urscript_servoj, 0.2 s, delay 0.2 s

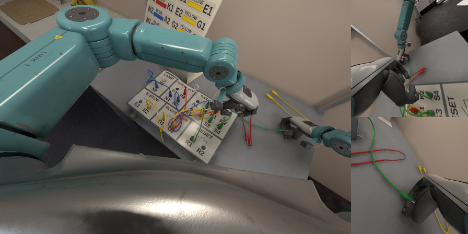R joints -39 79 12 108 51 -26 30, 382 -468 822, 0 1 -100, 100 5 0, 2, tips 18 34 105, 19 58 107, 7 44 73. L joints 94 2 -95 98 82 -48 12, 340 -166 985, -5 -2 -100, -4 100 -2, 11, tips 17 -28 106, 17 -66 108, 6 -44 74. Torso joints 320. Base. Camera 125 9 1354, 44 6 -90, 14 -99 0
servoj([-0.6794, 1.3766, 0.2065, 1.8855, 0.8816, -0.4500, 0.5182]) # right
rq_move(250) # right
set_thumb([0.018, 0.034, 0.105]) # right
set_index([0.019, 0.058, 0.107]) # right
set_middle([0.007, 0.044, 0.073]) # right
servoj([1.6349, 0.0315, -1.6563, 1.7116, 1.4336, -0.8303, 0.2066]) # left
rq_move(225) # left
set_thumb([0.017, -0.028, 0.106]) # left
set_index([0.017, -0.066, 0.108]) # left
set_middle([0.006, -0.044, 0.074]) # left
set_torso([0.320])
set_base([0.000, 0.000, 0.0000])

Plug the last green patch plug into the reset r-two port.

servoj([-0.8519, 1.3682, 0.4613, 1.9112, 1.3406, -0.5078, 0.2443]) # right
rq_move(255) # right
set_thumb([0.019, 0.041, 0.103]) # right
set_index([0.020, 0.052, 0.105]) # right
set_middle([0.007, 0.044, 0.069]) # right
servoj([1.6340, -0.0125, -1.6096, 1.6144, 1.5467, -0.8694, 0.1192]) # left
set_torso([0.319])
set_base([0.000, 0.000, 0.0001])
